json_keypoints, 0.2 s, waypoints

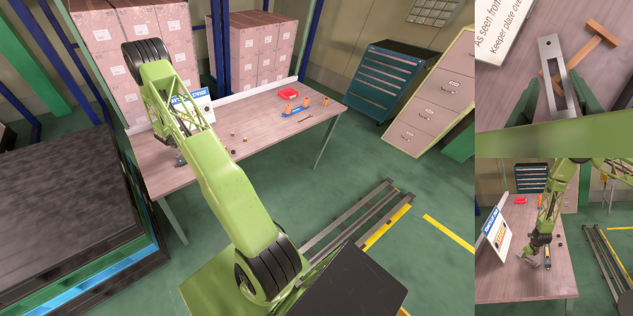R 948 -138 35, 40 -43 -81, -81 -58 -8, 54. Base. Camera 2 145 886, 53 -42 -73, -62 -78 0
{"arm": {"points": [900.7, -86.1, 132.0, 978.0, -116.4, 37.9, 918.3, -159.5, 31.7]}, "base": [0.0, 0.0, 0.000]}

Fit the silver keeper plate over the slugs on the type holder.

{"arm": {"points": [901.3, -86.8, 122.0, 978.7, -117.1, 27.9, 919.1, -160.1, 21.7]}}
